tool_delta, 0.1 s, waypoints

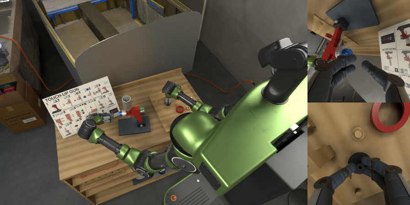R 95 1150 902, 0 100 0, -6 0 -100, 10, tips 0 -14 146, 12 14 147, -12 13 147. L -282 991 668, 54 54 65, -84 25 49, 11, tips 0 15 146, 12 -13 146, -12 -13 147. Base. Camera 2066, -1 79 61, 100 1 0

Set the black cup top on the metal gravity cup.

R501500499499500500490t500507497i500494498m500494498 L500500500500500500501t500500500i500499500m500500500 B500500500
